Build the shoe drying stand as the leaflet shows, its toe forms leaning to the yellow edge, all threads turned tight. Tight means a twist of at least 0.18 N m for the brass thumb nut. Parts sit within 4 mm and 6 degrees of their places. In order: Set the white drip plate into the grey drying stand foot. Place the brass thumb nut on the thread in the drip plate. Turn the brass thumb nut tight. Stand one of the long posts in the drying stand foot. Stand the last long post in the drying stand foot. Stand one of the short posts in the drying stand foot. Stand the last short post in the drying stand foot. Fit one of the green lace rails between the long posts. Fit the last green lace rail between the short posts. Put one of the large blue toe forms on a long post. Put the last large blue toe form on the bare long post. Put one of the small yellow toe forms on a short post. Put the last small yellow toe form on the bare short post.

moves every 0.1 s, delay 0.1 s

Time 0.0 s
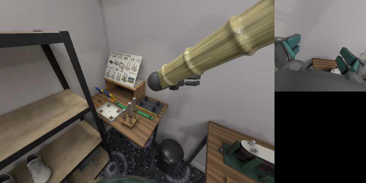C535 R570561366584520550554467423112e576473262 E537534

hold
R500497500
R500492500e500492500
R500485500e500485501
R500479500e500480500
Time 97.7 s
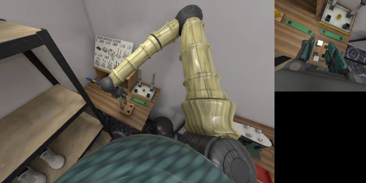C549 R471639361517589543593500464042e556527376 E475548

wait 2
R501508502501500500500
R503518505
R504526508500500501500
R504528509
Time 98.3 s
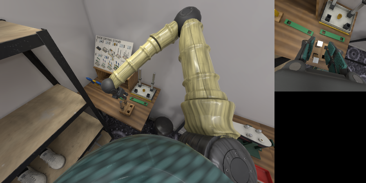C549 R472643363517588544593500464042e556529377 E475548

R504526508
R503521506
R502518505
R501515504
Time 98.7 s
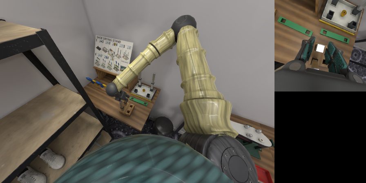C549 R473654366517588544593501464042e555536379 E475548

R501508502
hold
hold
R500499499501499500467
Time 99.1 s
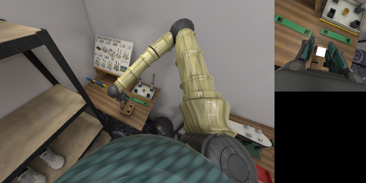C549 R474659367516589544593501464042e555538380 E475548

R500500500
R500500500500500500500
hold
hold
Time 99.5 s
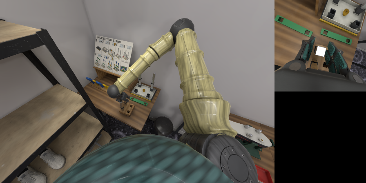C549 R474659367516588544593501464042e555538380 E475548

hold
hold
hold
hold
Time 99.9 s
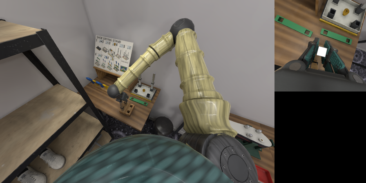C549 R474659367516588544593501464019e555538380 E475548

hold
R499490500
R500480500
R501474500e512487495
R503471501
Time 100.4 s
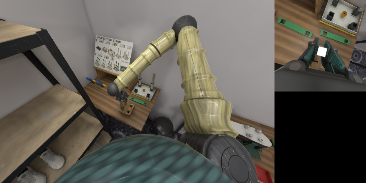C549 R474653367516588544593501464019e557536379 E475548

R514471508500501500500
R527473514500502499500
R538479519500502499500
R544485522500502500500
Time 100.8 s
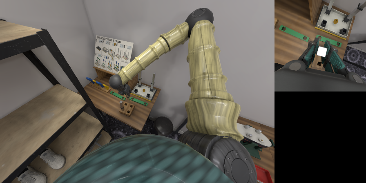C549 R482641372517588544593501463019e569529376 E475548

R545488523500502500500
R545490522500503499500e555505483
R545492521e554509481
R546496521501502499500
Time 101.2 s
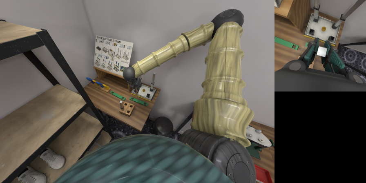C549 R502636382518589543591501460019e595529368 E475548

R547501520501503499500
R544506519
R536513516500502499500
R525517512
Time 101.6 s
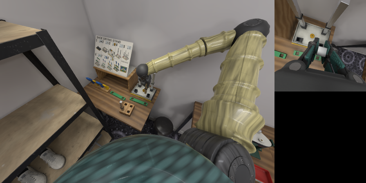C549 R522638391520588543590501457019e617535359 E475548

R513517507
R504514502
R501508500
hold
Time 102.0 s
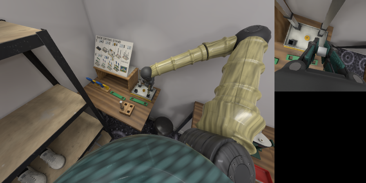C549 R527645394521588542590500456019e622540357 E475548

hold
R499499499
hold
hold
hold
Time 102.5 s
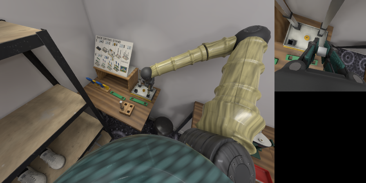C549 R527645394521588543590500456019e622540357 E475548

hold
R499500500
R499502500
R499504500
R499505500
R499505500
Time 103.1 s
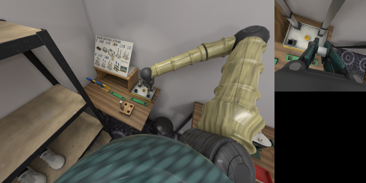C549 R527646394521588542590500456019e622541358 E475548

R500505500
R500505500
R499505499
R499505499
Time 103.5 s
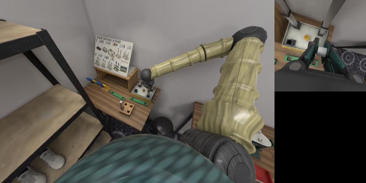C549 R527648394521588542590500456019e621541359 E475548

R499505500
R500505500
R500505499
R499505499
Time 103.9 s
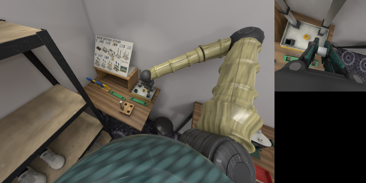C549 R527651394521588542590500456019e620542360 E475548

R499505500
R499505500
R500505500
R500505499
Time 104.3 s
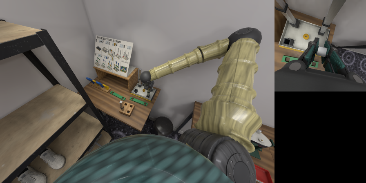C549 R527653394521588542590500456019e619543361 E475548

R499505499
R499506499
R499505500
R500505500
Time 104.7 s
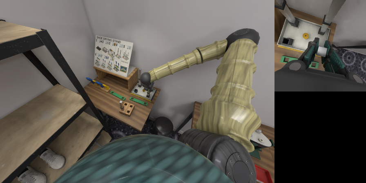C549 R527656394521588542590500456019e618544362 E475548

R500504500
hold
R499500500
hold
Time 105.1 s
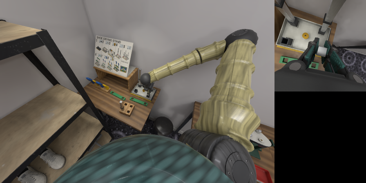C549 R527657394521588543590500456019e618545362 E475548

hold
hold
hold
hold
R500500499500500500519
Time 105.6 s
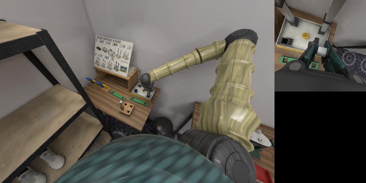C549 R527657394521588542590500456019e618544362 E475548

hold
hold
R499499500
hold
